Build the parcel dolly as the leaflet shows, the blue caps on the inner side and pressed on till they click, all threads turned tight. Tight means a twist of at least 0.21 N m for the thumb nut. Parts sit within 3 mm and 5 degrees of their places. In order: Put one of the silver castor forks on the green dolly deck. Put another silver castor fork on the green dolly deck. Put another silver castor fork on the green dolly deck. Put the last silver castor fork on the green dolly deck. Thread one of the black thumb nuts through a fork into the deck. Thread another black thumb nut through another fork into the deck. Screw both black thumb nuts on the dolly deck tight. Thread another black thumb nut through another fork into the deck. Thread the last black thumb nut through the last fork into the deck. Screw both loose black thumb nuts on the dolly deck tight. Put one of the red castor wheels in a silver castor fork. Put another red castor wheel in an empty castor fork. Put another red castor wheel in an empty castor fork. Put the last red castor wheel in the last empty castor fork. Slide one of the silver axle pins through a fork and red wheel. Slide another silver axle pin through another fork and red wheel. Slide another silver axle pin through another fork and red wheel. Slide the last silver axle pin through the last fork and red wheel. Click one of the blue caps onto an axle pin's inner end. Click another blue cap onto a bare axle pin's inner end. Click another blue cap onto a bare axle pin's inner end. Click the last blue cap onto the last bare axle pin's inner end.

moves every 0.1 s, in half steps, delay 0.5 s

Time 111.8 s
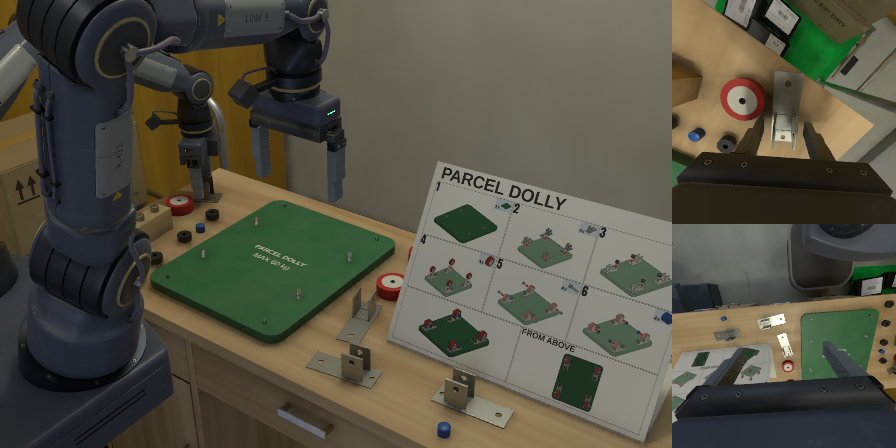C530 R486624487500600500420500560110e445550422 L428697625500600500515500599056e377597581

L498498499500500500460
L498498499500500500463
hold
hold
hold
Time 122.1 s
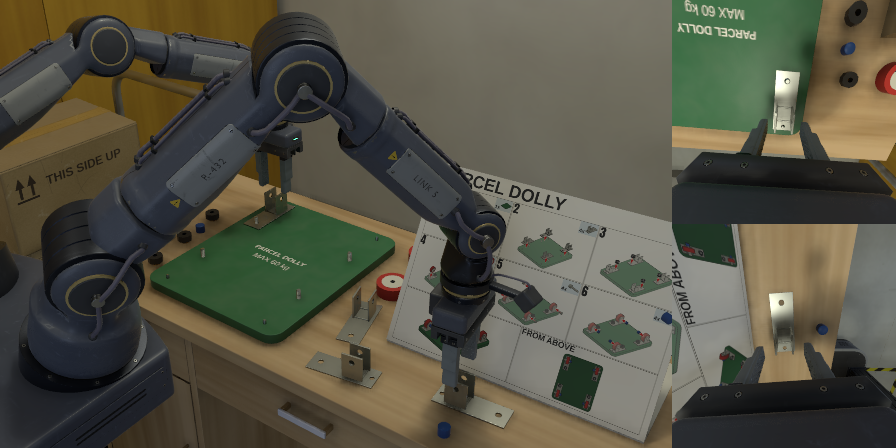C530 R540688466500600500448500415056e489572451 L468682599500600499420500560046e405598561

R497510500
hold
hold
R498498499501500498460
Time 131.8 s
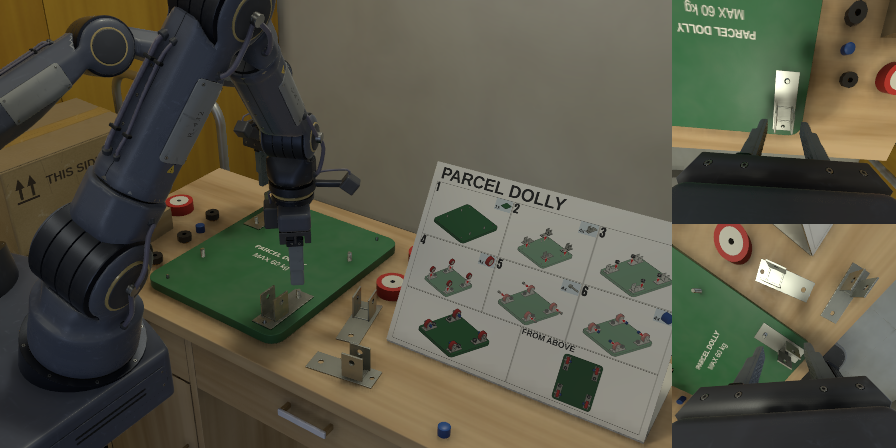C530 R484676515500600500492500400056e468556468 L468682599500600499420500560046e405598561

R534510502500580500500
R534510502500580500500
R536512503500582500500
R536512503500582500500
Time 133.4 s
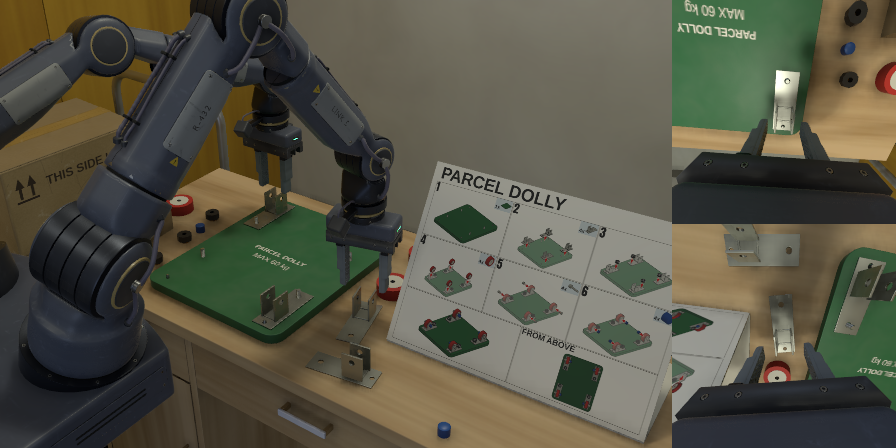C530 R509685518500600500408500540056e470566487 L468682599500600499420500560046e405598561

R498502499
R498508499
R497516500
R497522500
R497528500e508520522
R498532499
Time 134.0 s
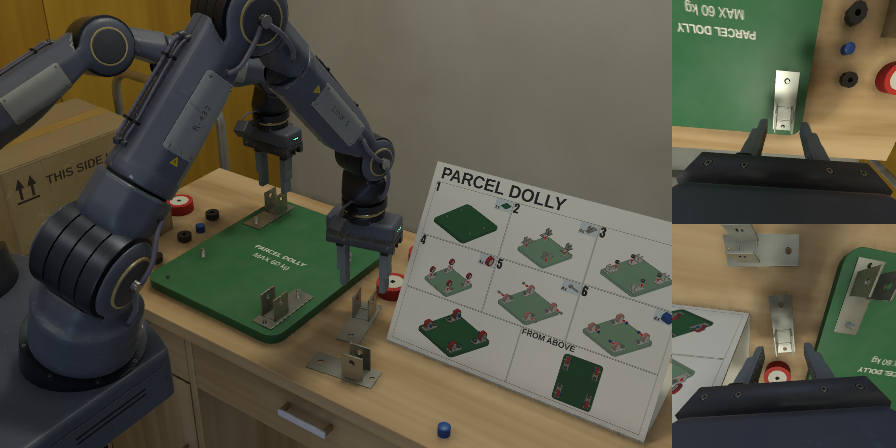C530 R509686518500600500408500539056e470566487 L468682599500600499420500560046e405598561

R499530502
R498526499
R499516502
R498510499
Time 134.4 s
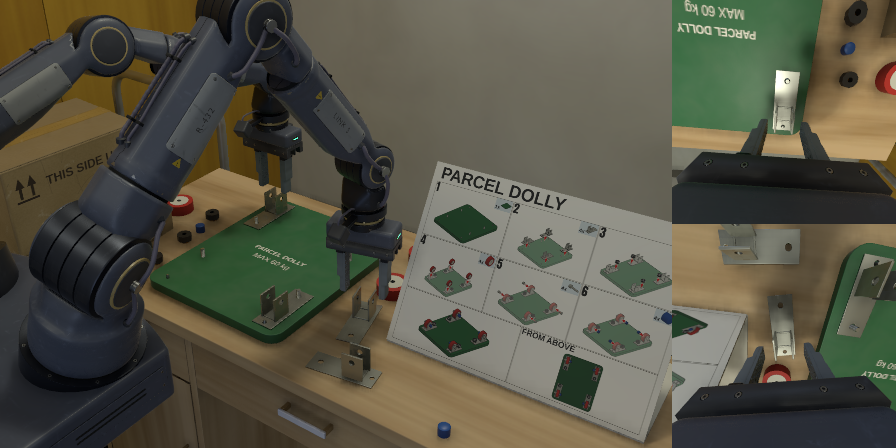C530 R509690518500600500408500539056e471569489 L468682599500600499420500560046e405598561

R498504499
hold
hold
R497498500500500500460
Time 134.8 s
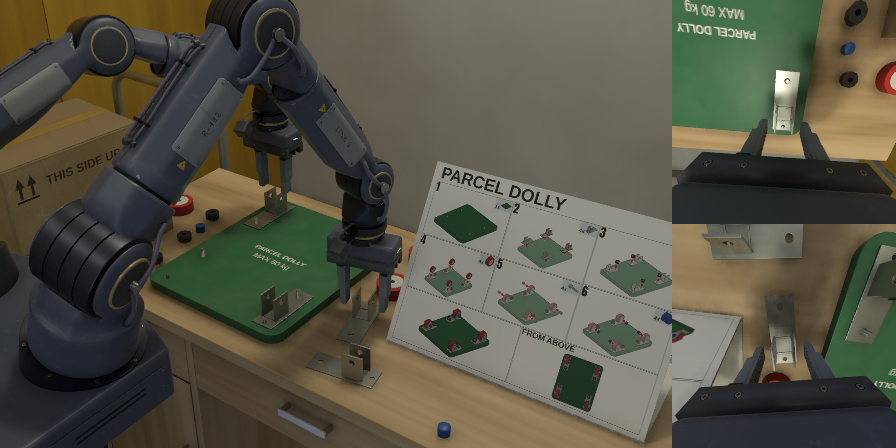C530 R509696518500600500408500539056e473572492 L468682599500600499420500560046e405598561

R497498500500500500460
R497498500500500500460
hold
hold
R498498499500500500460
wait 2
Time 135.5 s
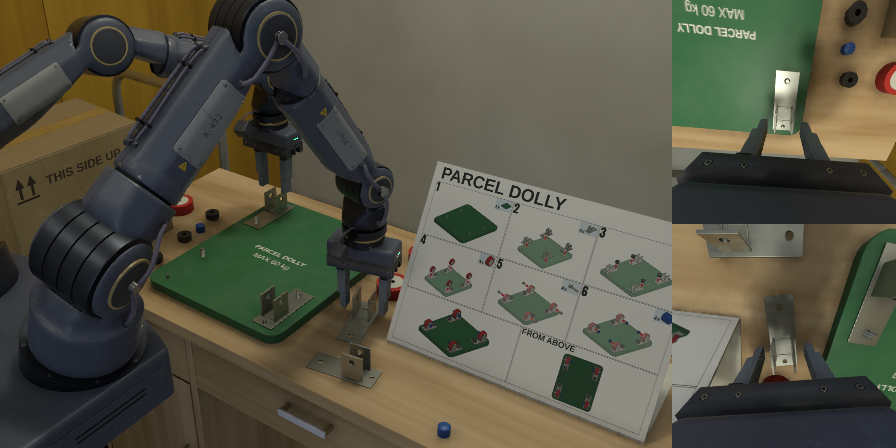C530 R509697518500600500408500539056e474573492 L468682599500600499420500560046e405598561

hold
hold
hold
hold
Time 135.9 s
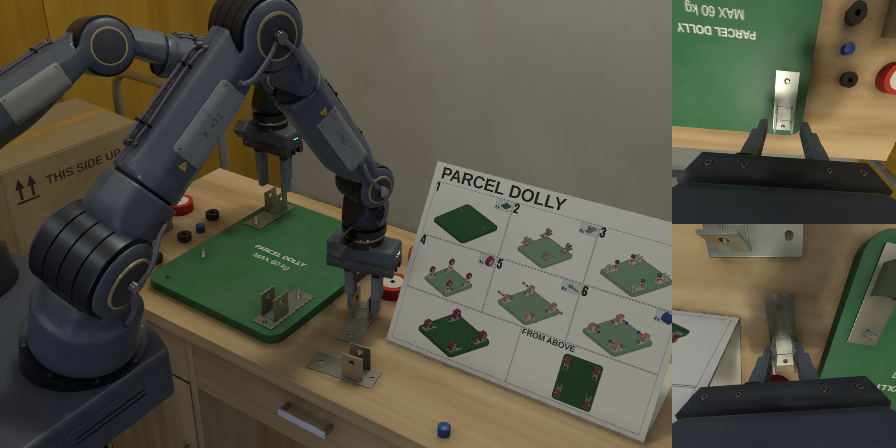C530 R509697518500600500408500539030e474573492 L468682599500600499420500560046e405598561

R498490499
R499478502
R500460510
R501450524500504500500
R503446551500508500500
R504452578498514499500
R506462607498518499500
R509474623500520500500
R510478628503520500500
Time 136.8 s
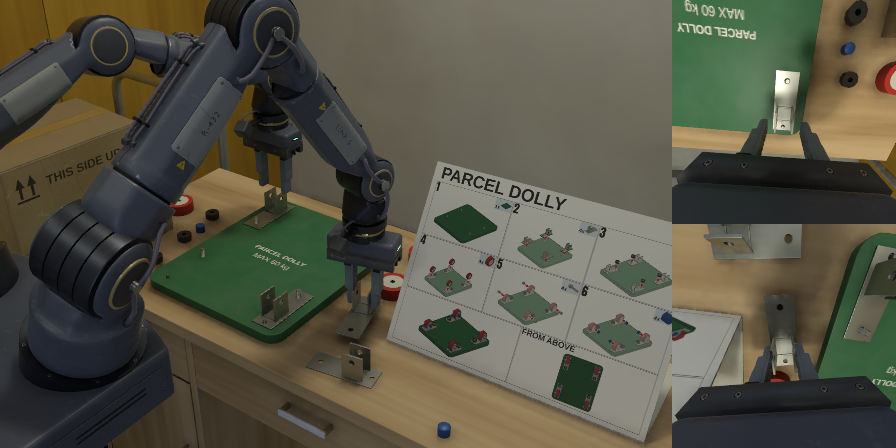C530 R509692519500600500408499540030e471569491 L468682599500600499420500560046e405598561

R508480624501520498500
R502490599501514498500
R501504578501510498500
R505518542
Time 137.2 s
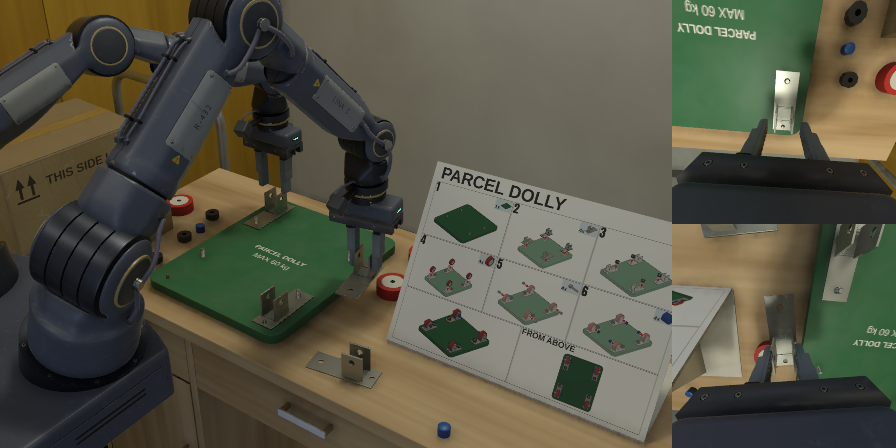C530 R511683537500600499413500549030e467573500 L468682599500600499420500560046e405598561

R501524521502502501500
R499520504
R498512499
hold
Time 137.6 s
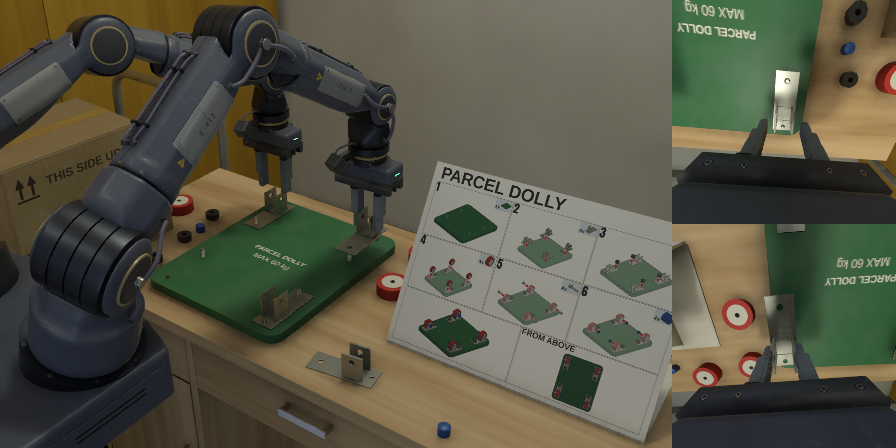C530 R512681560500600499419500559030e466585510 L468682599500600499420500560046e405598561

hold
hold
hold
hold
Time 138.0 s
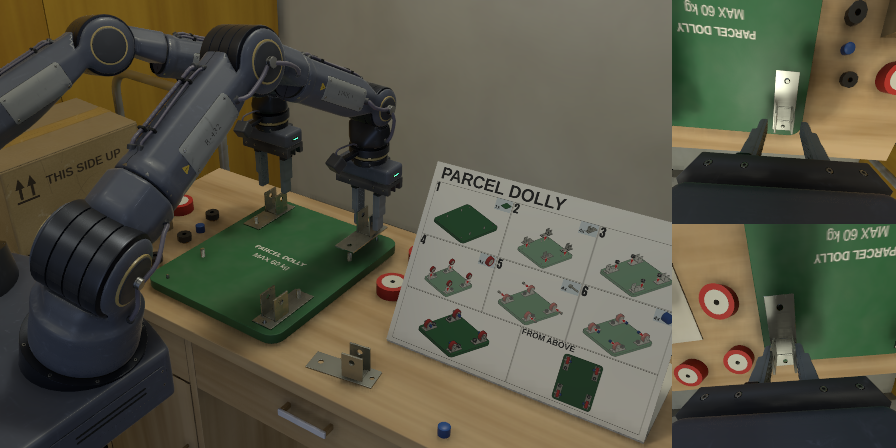C530 R513685565499600500420499561030e467589513 L468682599500600499420500560046e405598561

hold
R498498499
R500498500
R500502500
R500504500
R498508499
R498508499
R497508497
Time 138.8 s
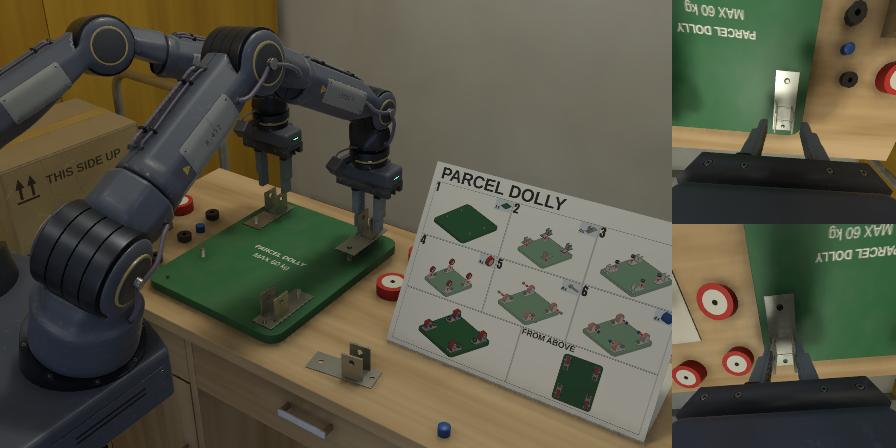C530 R513686565500600500420500561030e467589513 L468682599500600499420500560046e405598561

R498506499
hold
hold
hold
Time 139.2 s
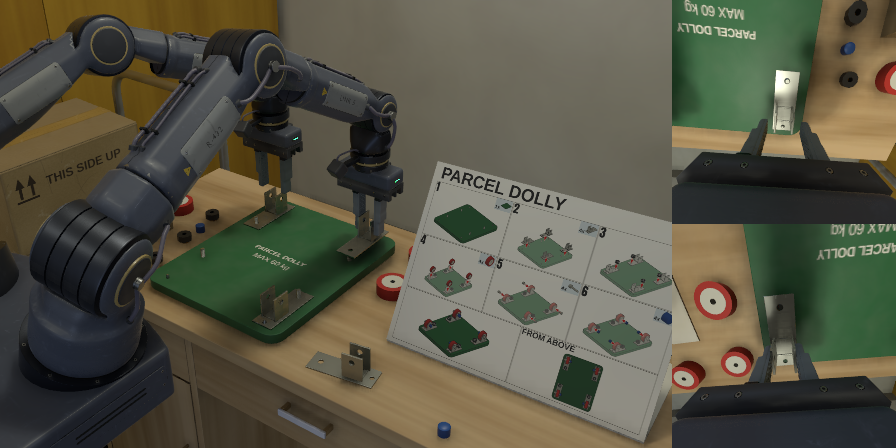C530 R513688565500600500420499561030e467591513 L468682599500600499420500560046e405598561

R498498499
R498500499
R498504499
R498508499
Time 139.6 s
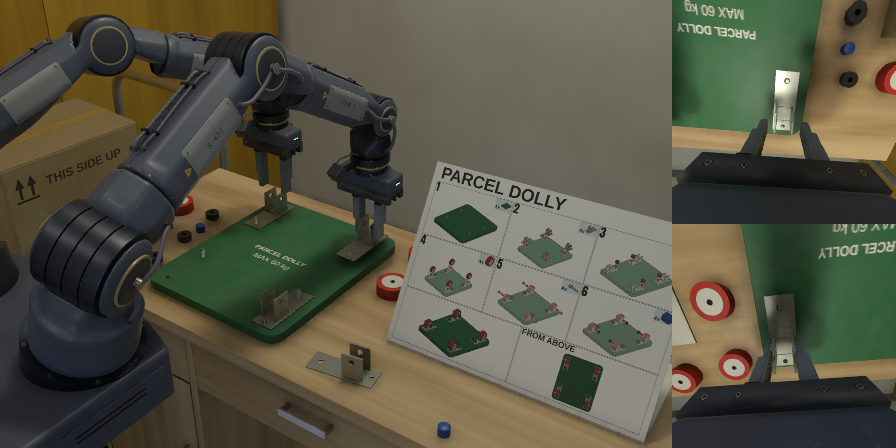C530 R513689565499600500421499561030e468591513 L468682599500600499420500560046e405598561

R498510499
R498508499
R498504499
R497502497
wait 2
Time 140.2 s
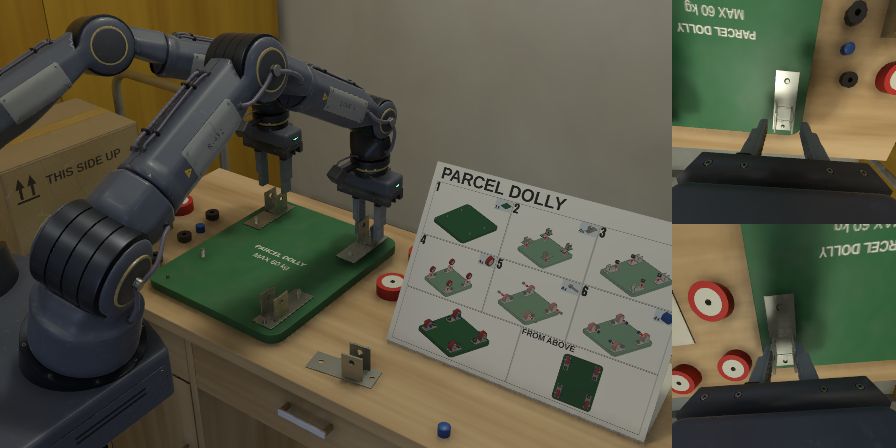C530 R513690565499600500420500561030e468593514 L468682599500600499420500560046e405598561

R498500499500500500516
hold
hold
hold
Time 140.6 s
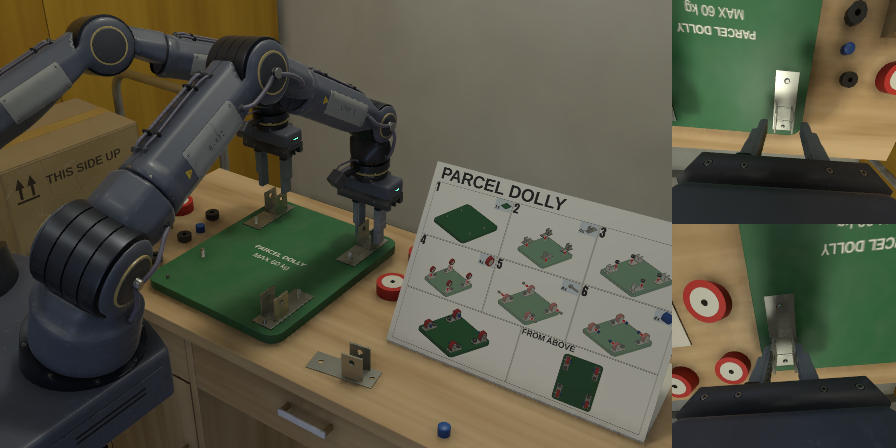C530 R513692565500600500420500561030e468593514 L468682599500600499420500560046e405598561

hold
hold
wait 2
R498490499 L488492498
R497478497 L474486500
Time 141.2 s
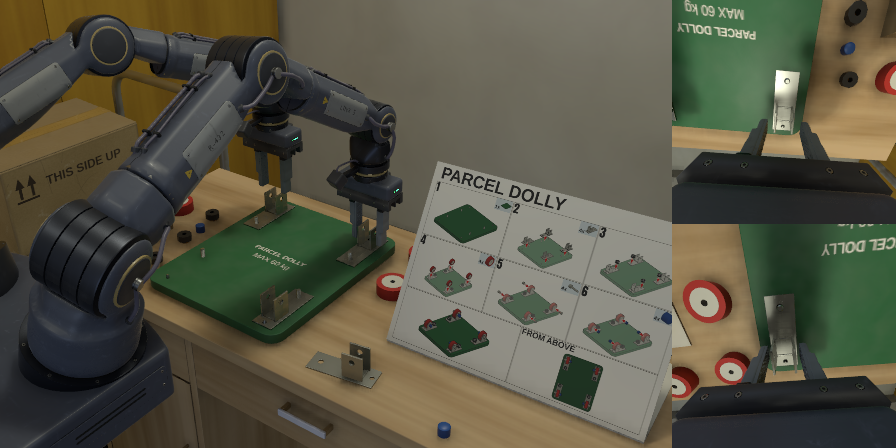C530 R513692565500600500420500561046e468593514 L468682599500600499420500560046e405598561

R498458493501502498500 L448478501
R498442483501508498510e486464489 L425476501
R499430460500518500500 L401474502501498498500
R497426436500530500500 L387478504500496500500
R499428409500544500500 L377482503500496500500
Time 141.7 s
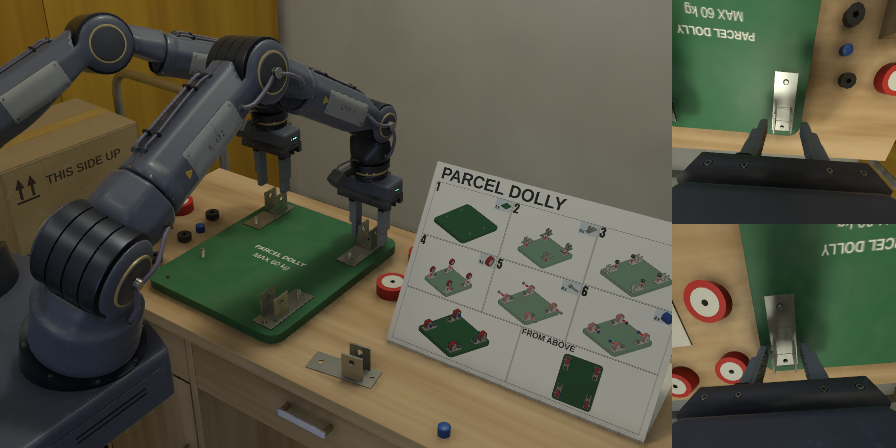C530 R513690565500600500420500561046e468592514 L466681599500600499420500560046e403595561

R495438391500554500500 L378486502500496500500
R494442380499560502500 L377484503
R490444382499560502500 L381484502499496502500
R488446380497560500500 L379486503
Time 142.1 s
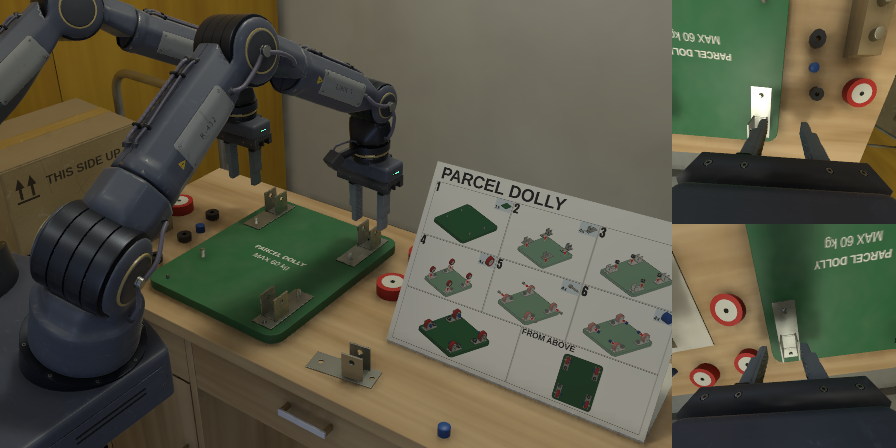C530 R513677557500600501428500570051e464580508 L448676600500600500419500559046e390579562

R487446379498560499500e462444436 L379486503500496500500
R486446381498560499500 L379484503
R484444377499562502500 L377484503499496502500
R484448379499560502500 L382486503
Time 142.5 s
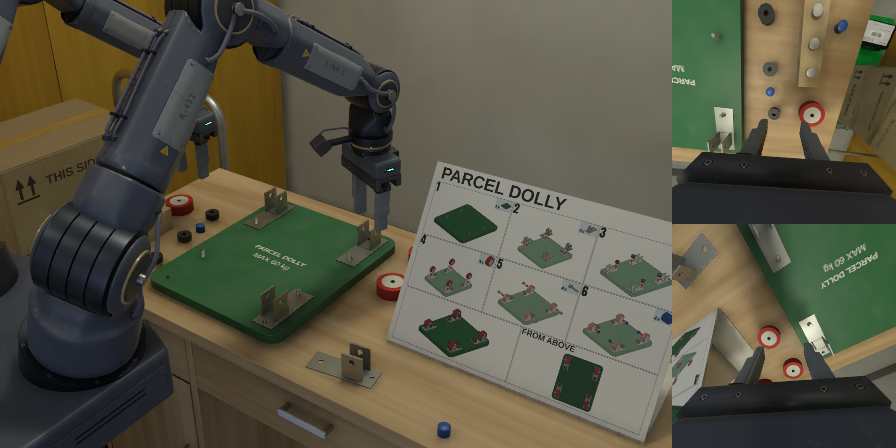C530 R512665534500600501462499593056e459564494 L423674601501600500418501557046e373568562

R484450379499560502500 L382488503
R483460387498552499500 L391494502502498501500
R485472403498540499500 L409502501
R491484428497526500500 L435506501
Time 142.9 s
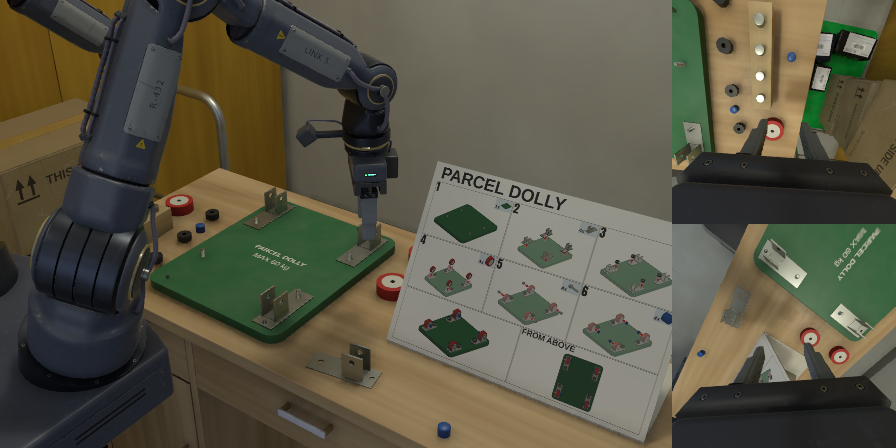C530 R509654510500600501504499600056e451552478 L398671602501600500417501555046e356560559

R495492458497514500500 L463506501
R498496480 L483504502
L493500499
R498498496500500500500
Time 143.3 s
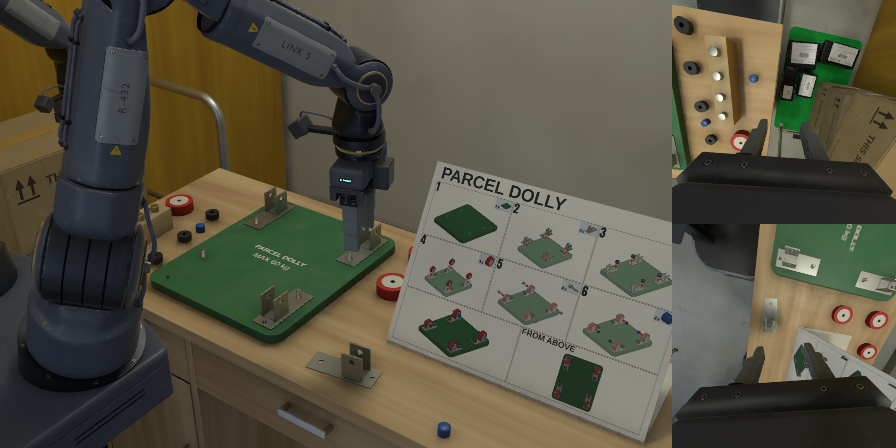C530 R505646487501600501541499591056e445546459 L376670602500600500416500554046e344557556

hold
hold
hold
R500506500e497508510 L498506499e495510503
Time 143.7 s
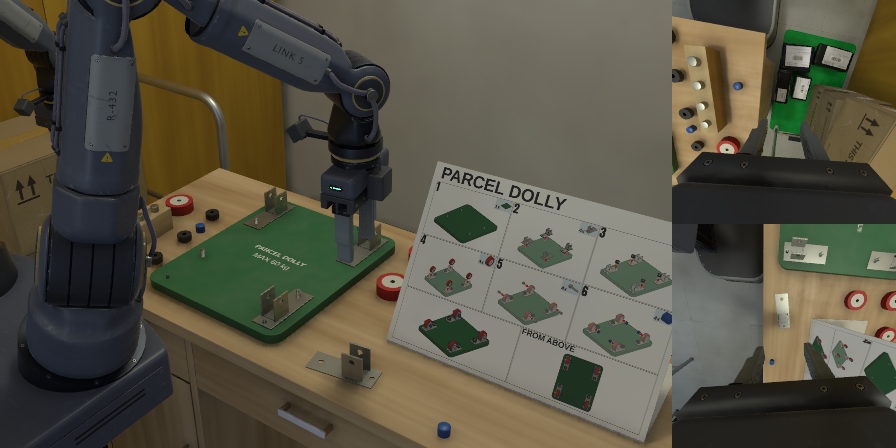C530 R505645482500600500546500589056e444545455 L371671603500600500416500554046e342557555

R500516500e497518510 L500518497e495520503
R498530499e499532504 L498530499e497534500
R498540499e500542503 L498540499e502542501
R500552497e502546507 L498552499e503548505
R500554497e505546509 L501554498e504548508
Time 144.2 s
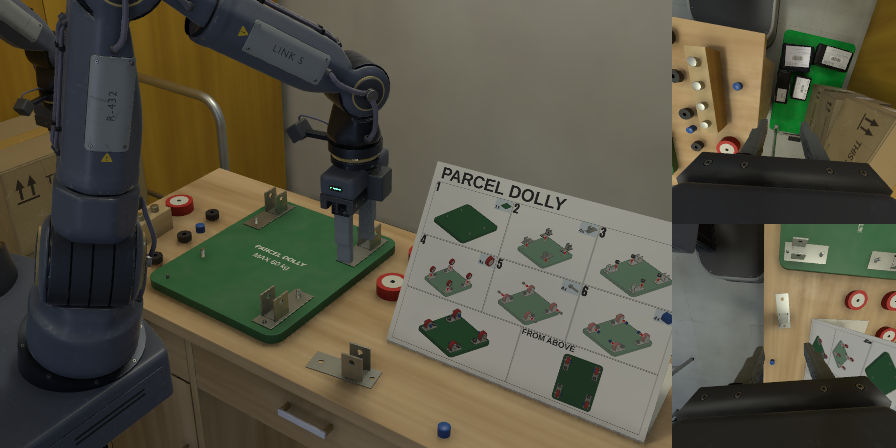C530 R505645481500600500546500589056e444545455 L371671603500600500416500554046e342557555

R498546499e502544504 L500546497e502544504
R498542499e500544500 L498540499e500544500
R498540499e500544500 L498538499e500542500
R498542499e502544501 L500542500e502544501
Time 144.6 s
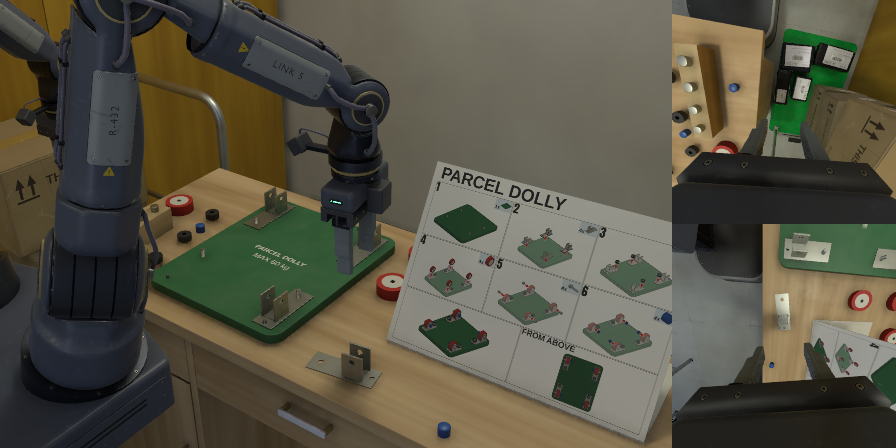C530 R505653481500600500546500589056e444553457 L371678603500600500416500554046e342565556

R498542499e502544501 L500542500e502544501
R500542497e502544501 L498542499e500544500
R500540497e500544500 L500540497e498542499
R498542499e500544500 L500542497e500544500
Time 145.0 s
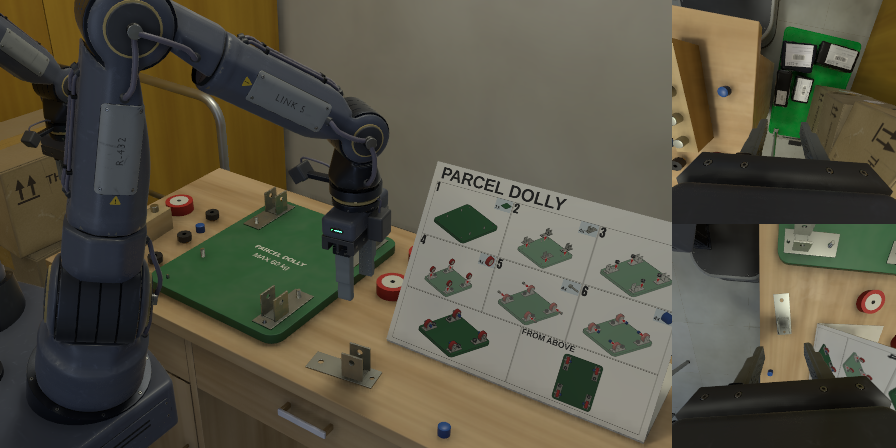C530 R505663481500600500546500589056e444562457 L370688603500600500416500554046e342574556

R498542499e500544500 L498542499e500544500
R498542499e500544503 L498542499e502544501
R498542499e500544503 L498542499e500544500
R498536499e498542499 L500536500e498542496
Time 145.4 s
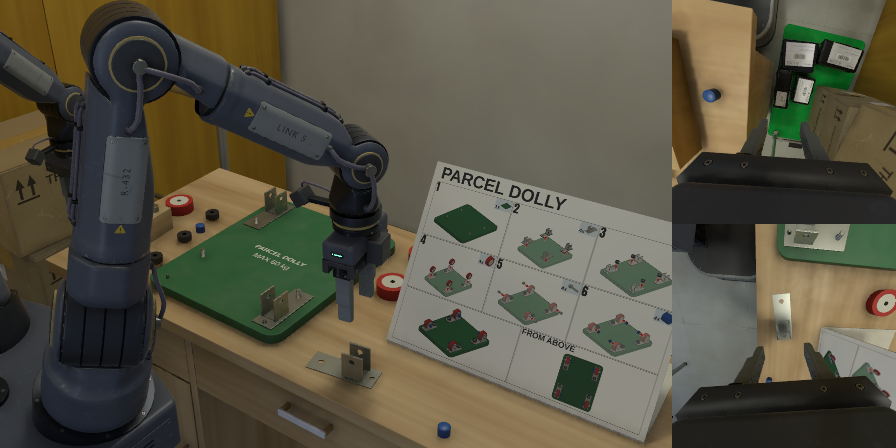C530 R505672481500600500546500589056e444571457 L371697603500600500416500554046e342583556

R498524499e496538492 L498524499e495536493
R501510498 L501510498e497518495
Le500504500
L500500500
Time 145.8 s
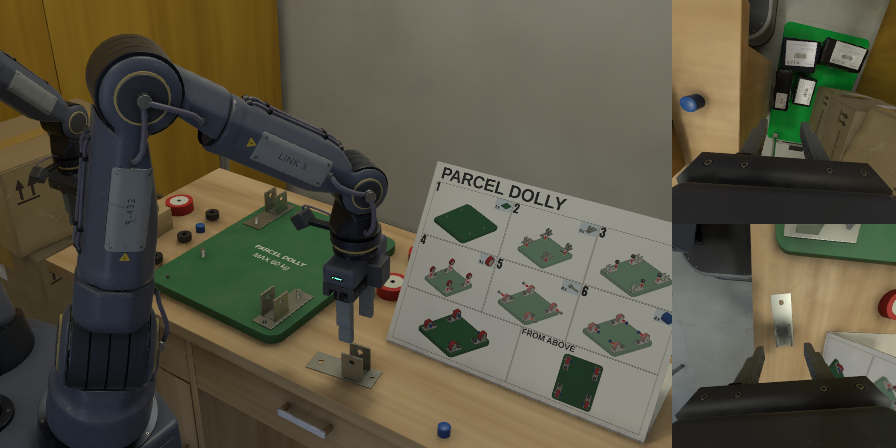C530 R505681481500600500546500589056e444580457 L371706603500600500416500554046e342592556

hold
hold
hold
hold
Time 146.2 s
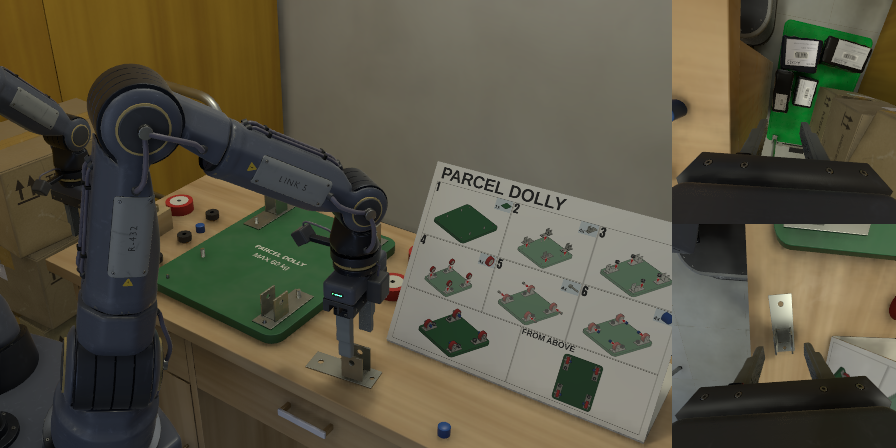C530 R505685481500600500546500589056e443585456 L371711603500600500416500554046e341597555

hold
R498500499
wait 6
R498502499
R498508499
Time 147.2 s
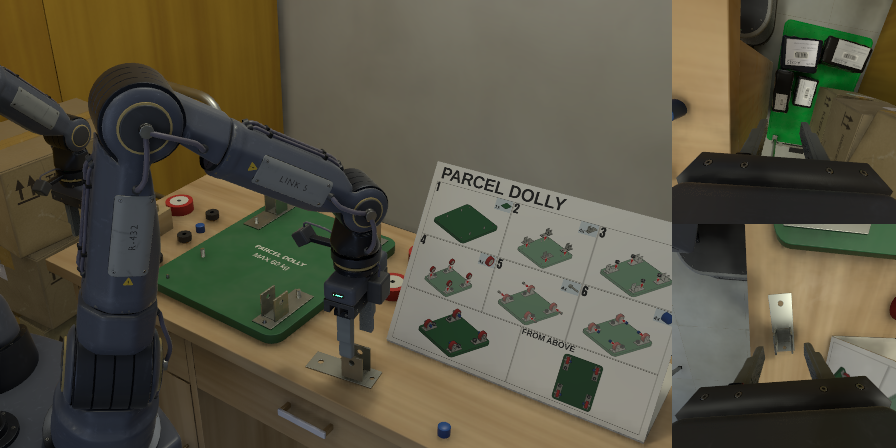C530 R505685481500600500546500589056e444585456 L371711603500600500416500554046e341597556

R498516499
R498522499
R498530499
R497532497
R498532499
R498526499
R498520499
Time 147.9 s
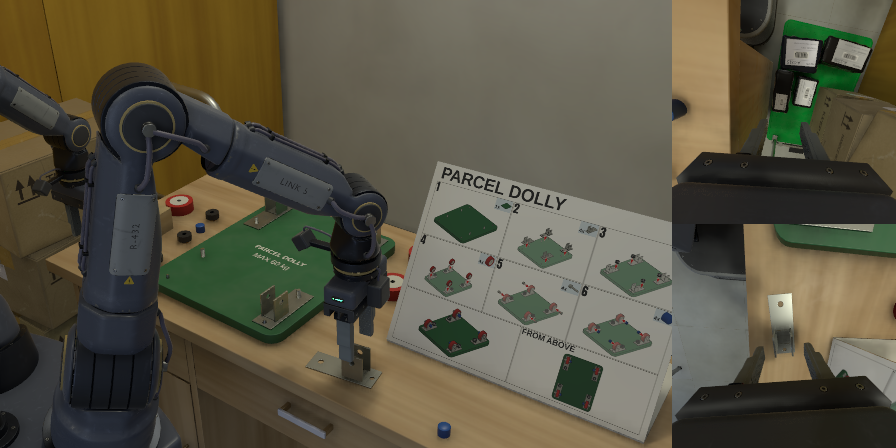C530 R505689482500600500546500589056e445585458 L371711603500600500416500554046e341597556

R498510499
R500504497
hold
hold
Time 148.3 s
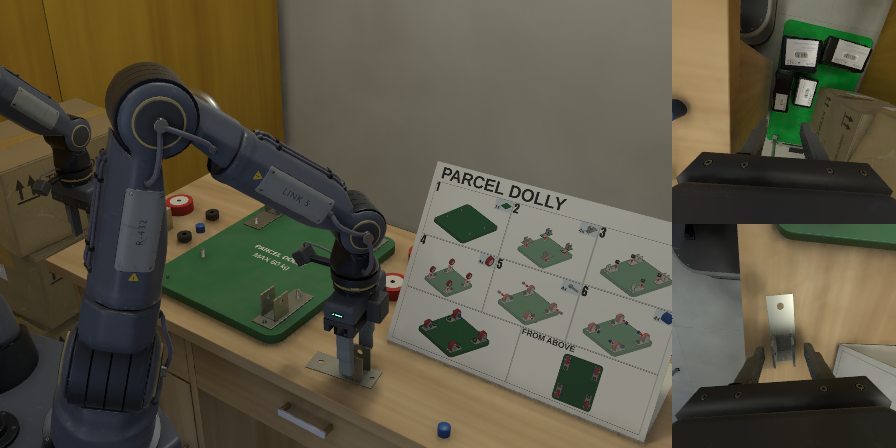C530 R505695481500600500546500589056e447587462 L371711603500600500416500554046e341597556

R498498499500500500460
R498498499500500500460
R498498499500500500460
hold
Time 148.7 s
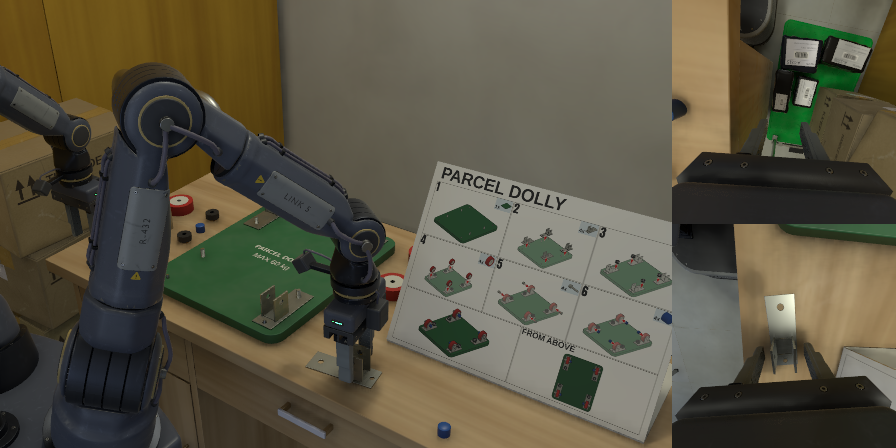C530 R504697481500600500546500589056e448587463 L371711603500600500416500554046e341597556

hold
R500500500500500500460
R500500500500500500468
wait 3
R500492497
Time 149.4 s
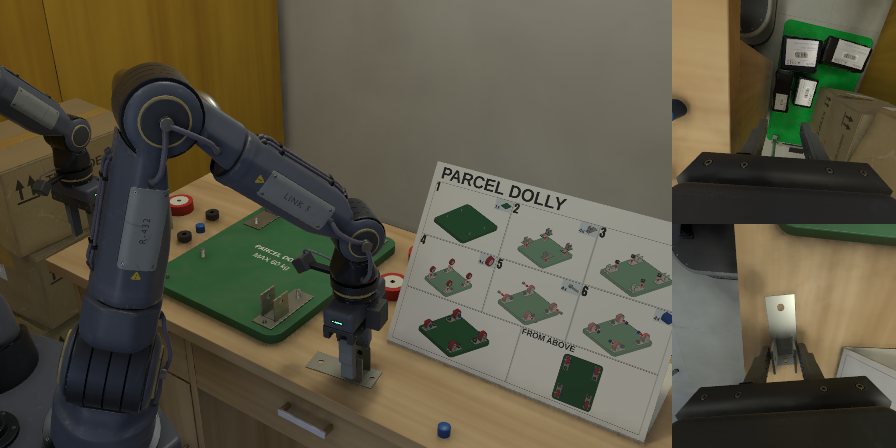C530 R504697481500600500546500589030e448587463 L371711603500600500416500554046e341597556

R498480499
R497460503500494500500
R496444512500484500500
R491438524500466500500
R487440533500450500500
R480450541500436500500
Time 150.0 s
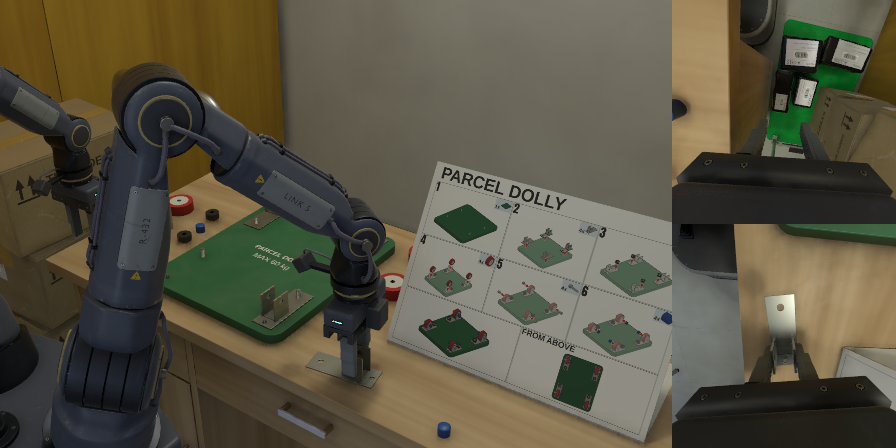C530 R505696481500600500546500589030e447586462 L371711603500600500416500554046e341597556

R475458547502424501500
R471468549500418500500
R467472551500416500500
R466478549500420500500
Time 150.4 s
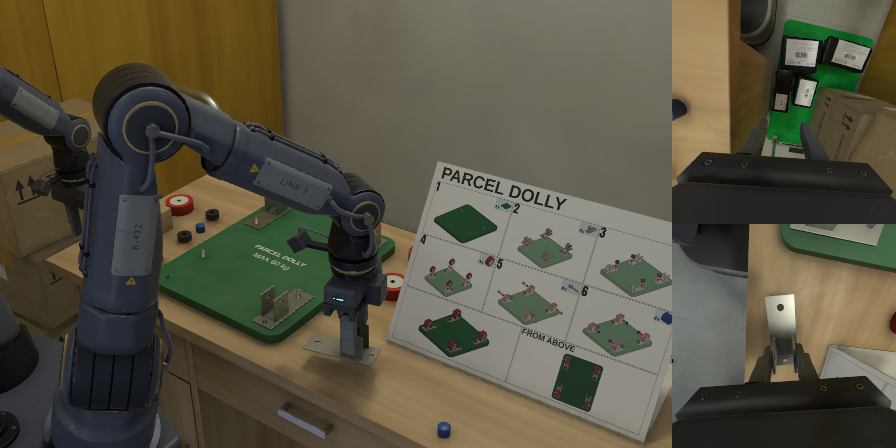C530 R503685485500600500531500595030e444585454 L371711603500600500416500554046e341597556

R463482550500418500500
R460486550500418500500
R458488549499420502500
R456488549499418502500e494500521
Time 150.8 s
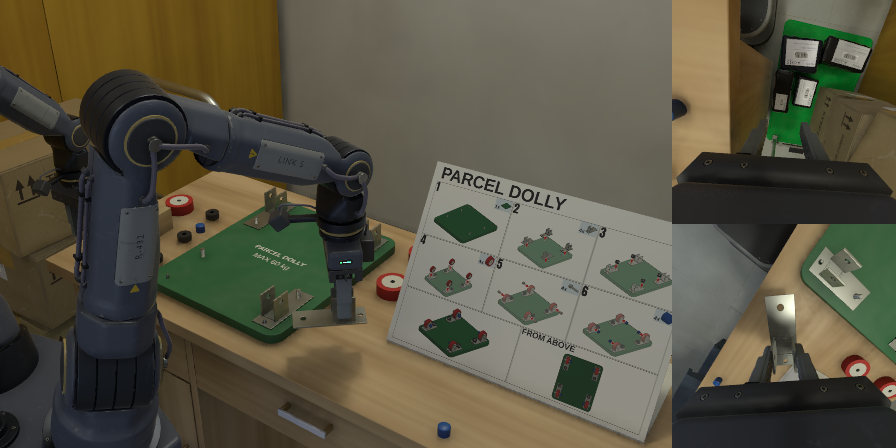C530 R498677495501600500477500597030e444585449 L371711603500600500416500554046e341597556

R455490546502418501500e492500519
R454494545502418501500
R455496543500418500500
R452496544500418500500
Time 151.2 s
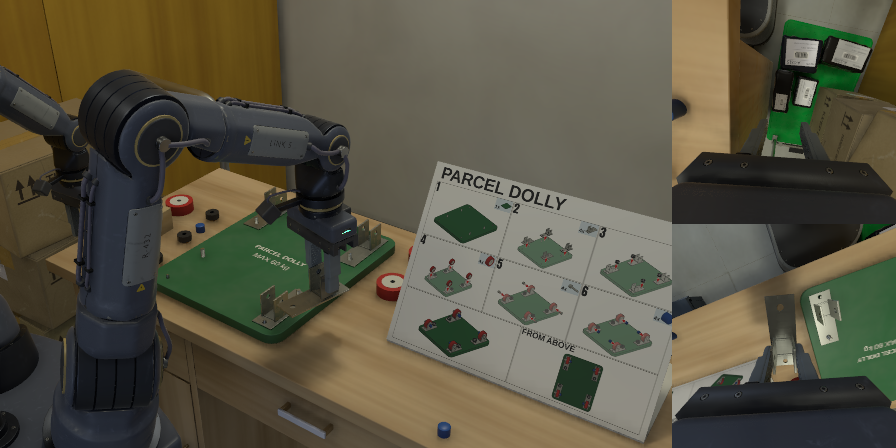C530 R491674505500600500427500568030e444585450 L371711603500600500416500554046e341597556

R451496542500418500500
R450498540500420500500
R449500541500418500500
R449500538502418501500
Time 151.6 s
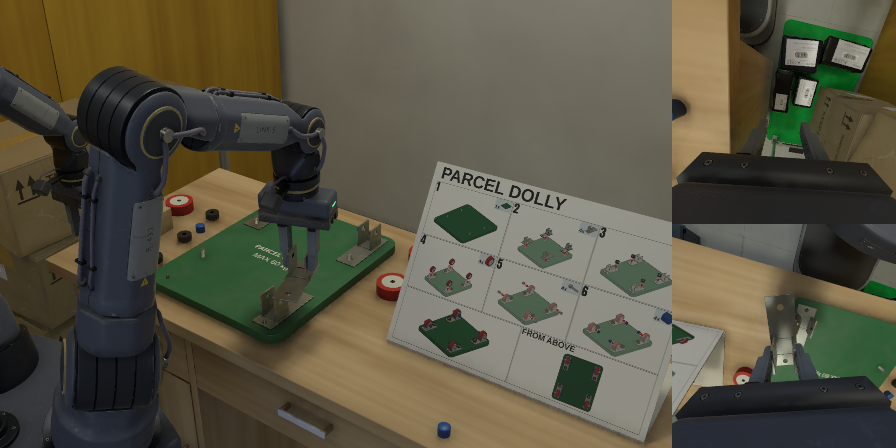C530 R482672515500600500401500515030e443585454 L371711603500600500416500554046e341597556

R448502536502420501500
R447502534500418500500e492502527 L500498497
R446502536500418500500e490502528
R444502535500416500500e492504527
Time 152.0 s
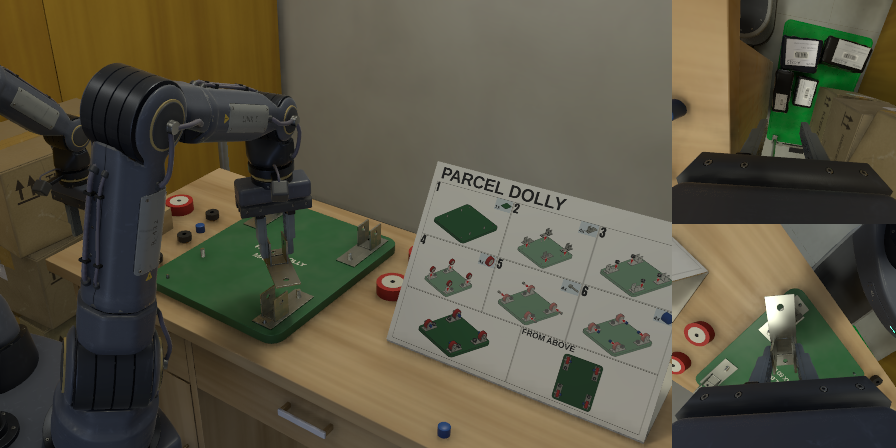C530 R471672524500600499409500457030e443585458 L371711603500600500416500554046e341597556

R447504531500418500500
R442506530500418500500
R443506529502420501500
R442506528502418501500
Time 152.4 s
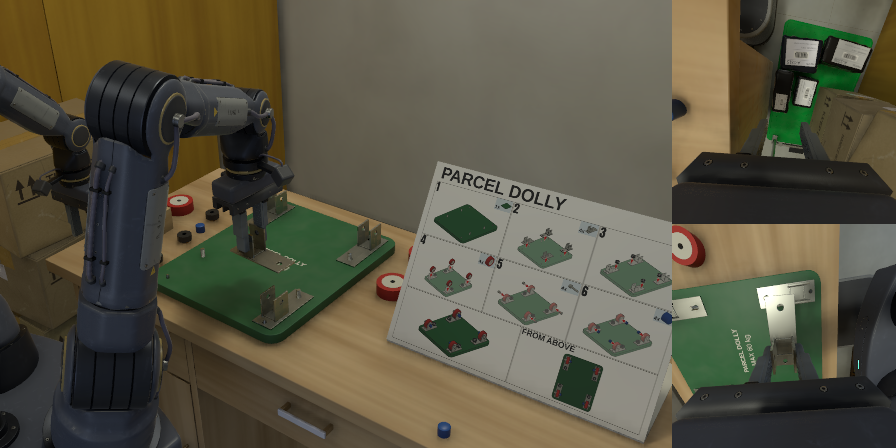C530 R461673532500600500448500414030e441585463 L371711603500600500416500554046e341597556

R442506525502418501500
R440510521500420500500
R438512517500424500500
R446520513500440500500e488504524
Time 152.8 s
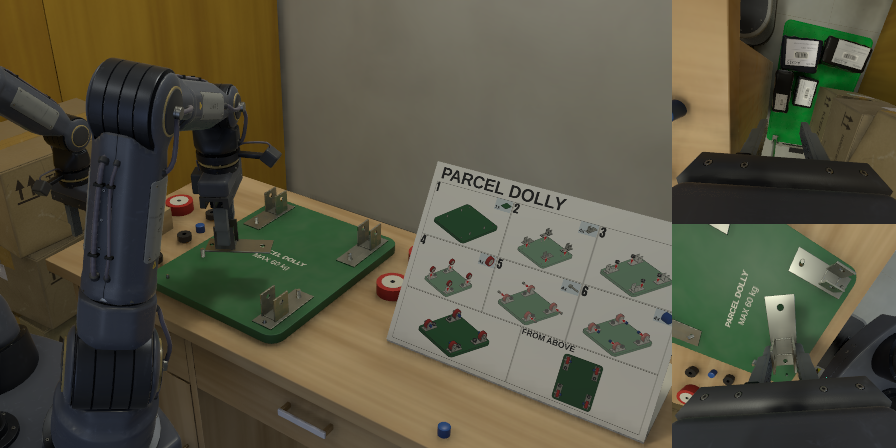C530 R449674540500600499504499400030e441586468 L371711603500600500416500554046e341597555

R455526508502454501500e487504523
R473532502502474501500
R486532499502488501500
R496524499
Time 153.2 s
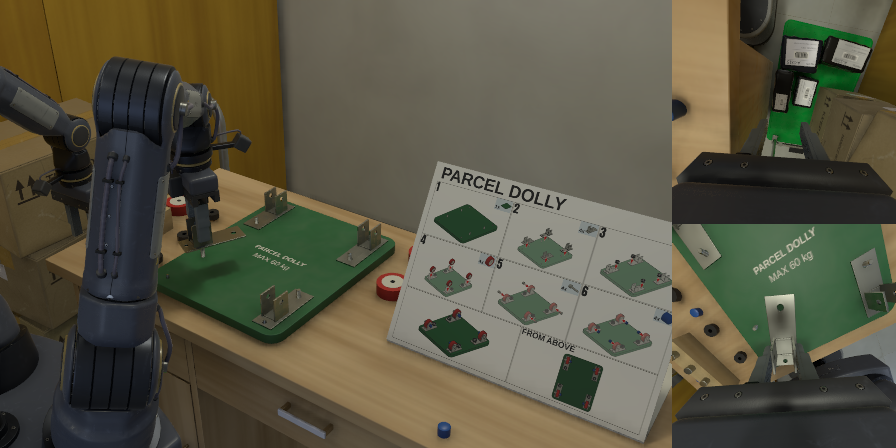C530 R437676545500600499558499419030e440588473 L371711603500600500416500554046e341597555

R498512499
R500504497501500498500
hold
hold
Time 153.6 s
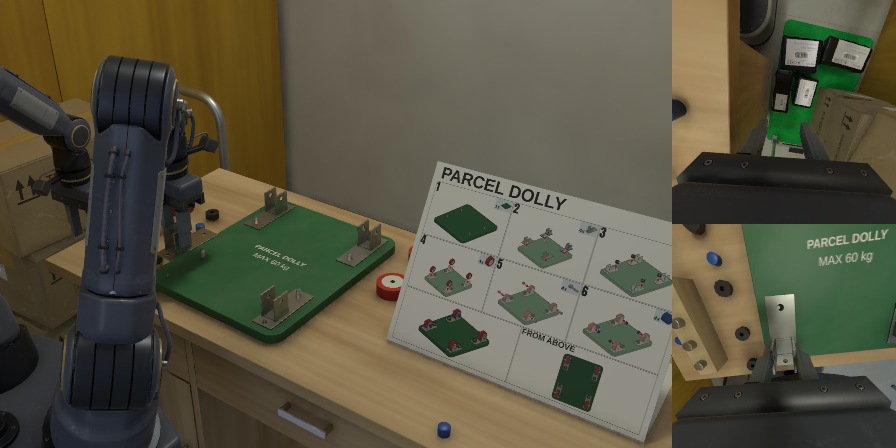C530 R429682547500600500579500439030e439589478 L370711603500600500416500554046e341597556

hold
hold
hold
R503498497
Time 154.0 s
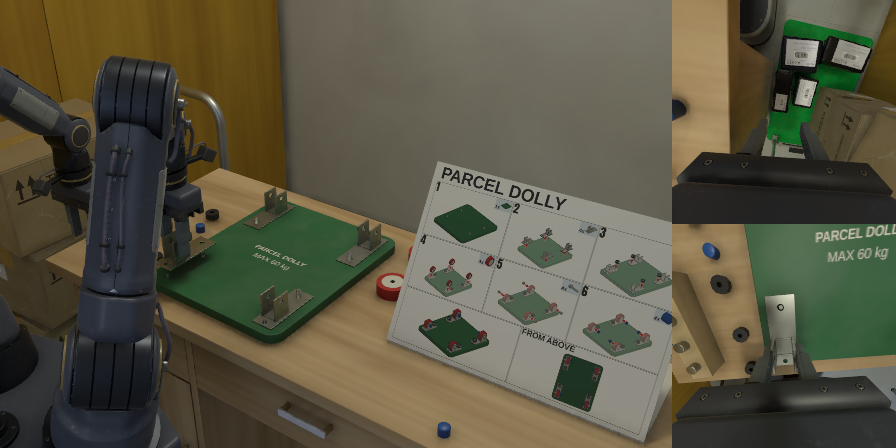C530 R429685547500600500580500439030e438589478 L371711603500600500416500554046e341597556

hold
hold
hold
hold
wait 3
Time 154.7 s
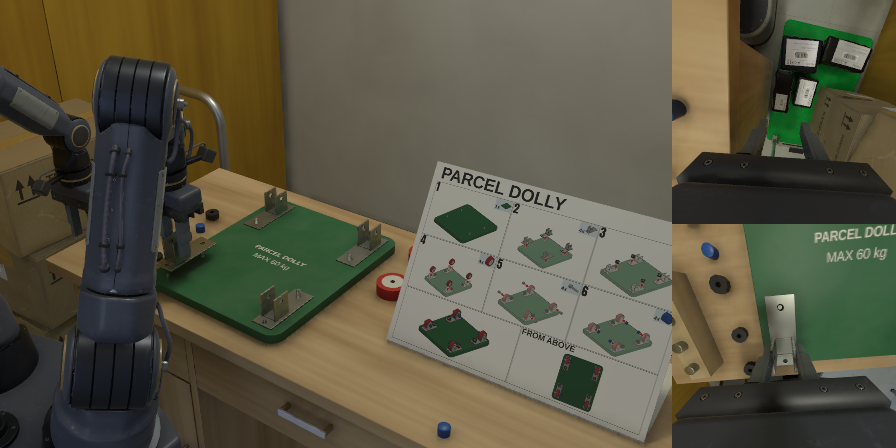C530 R429685547500600500579500439030e438589478 L371711603500600500416500554046e341597556

hold
R498500499
R498504499
R498508499
R500512497
R500510497
R500506497
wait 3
